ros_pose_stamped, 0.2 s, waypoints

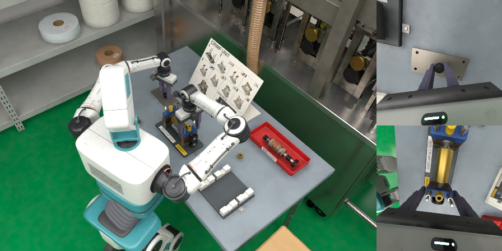R 427 -36 114, 0 0 -100, 95 -31 0, 89. L 618 256 28, 0 0 -100, -4 100 0, 29. Base. Camera -440 -624 1422, 53 36 -77, 57 -82 0
right_pose: {position: {x: 0.4270, y: -0.0362, z: 0.1137}, orientation: {x: 0.810, y: 0.586, z: 0.000, w: 0.000}}
right_gripper: {position: 0.0892}
left_pose: {position: {x: 0.6178, y: 0.2556, z: 0.0279}, orientation: {x: -0.018, y: 1.000, z: 0.001, w: 0.002}}
left_gripper: {position: 0.0293}
base: {forward: 0.0000, left: 0.0000, turn_left: 0.000}

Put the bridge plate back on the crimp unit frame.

right_pose: {position: {x: 0.4270, y: -0.0362, z: 0.1120}, orientation: {x: 0.810, y: 0.587, z: 0.000, w: 0.000}}
right_gripper: {position: 0.0995}
left_pose: {position: {x: 0.6178, y: 0.2555, z: 0.0279}, orientation: {x: -0.018, y: 1.000, z: 0.000, w: 0.001}}
left_gripper: {position: 0.0193}
base: {forward: -0.0002, left: 0.0000, turn_left: 0.000}
